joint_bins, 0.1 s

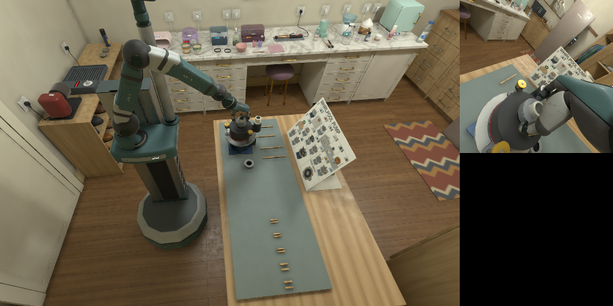R joints -97 19 113 11 0, -22 541 1094, 0 0 -100, -12 99 0, 38, tips 17 10 125, 14 81 126, 6 45 69. Torso joints 720. Base. Camera 852 393 1921, -62 6 -78, 11 99 0

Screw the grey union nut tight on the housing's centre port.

128 128 128 128 128 91 120 131 128 134 125 128 128 128 128 128 128 128 128
